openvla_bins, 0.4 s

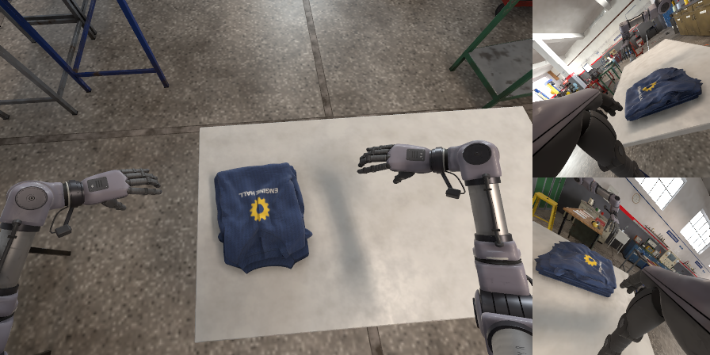R 331 -9 719, -24 29 93, -93 -33 -14, 96, tips 15 -12 123, 26 106 124, 5 106 125, -16 106 122, -39 101 104. L -358 58 693, 23 26 94, -88 47 9, 96, tips 15 12 123, 26 -105 124, 5 -106 125, -16 -107 122, -40 -102 103. Base. Camera 870, 0 -36 -93

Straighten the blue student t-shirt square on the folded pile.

done
